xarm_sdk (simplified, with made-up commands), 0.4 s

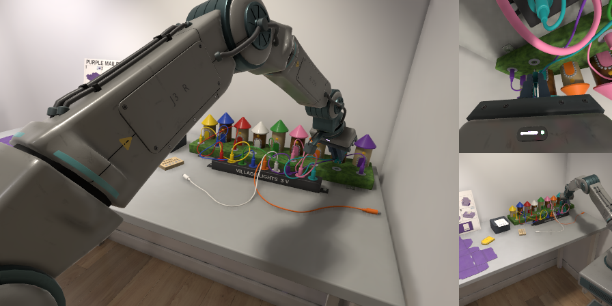R 771 -366 934, 52 -37 -77, 58 82 0, 10. Base. Camera -2 -196 1228, 90 19 -38, 22 -98 3
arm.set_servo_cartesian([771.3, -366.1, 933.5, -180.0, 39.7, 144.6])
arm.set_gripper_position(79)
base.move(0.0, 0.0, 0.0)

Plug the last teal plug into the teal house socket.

arm.set_servo_cartesian([771.0, -365.9, 927.7, -180.1, 39.7, 144.5])
arm.set_gripper_position(0)
base.move(-0.1, 0.0, 0.0)
